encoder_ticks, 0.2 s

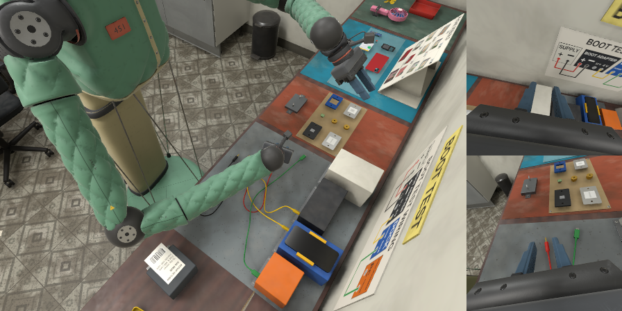R joints 37 23 -67 97 -106 53 -44, 626 174 86, -9 75 -66, 99 12 0, 32. L joints 50 50 -49 121 29 -75 -128, 825 238 439, 80 -6 -59, -8 -100 0, 32. Torso joints 891. Base. Camera 827 -511 1058, -30 47 -83, 85 52 -1
2466,2306,1282,3152,837,2646,1547,32,2613,2613,1492,3421,2377,1195,595,32,891,0,0,2048

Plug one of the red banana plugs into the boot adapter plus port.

2460,2296,1277,3132,834,2636,1535,32,2613,2613,1492,3421,2377,1195,595,32,891,0,0,2048
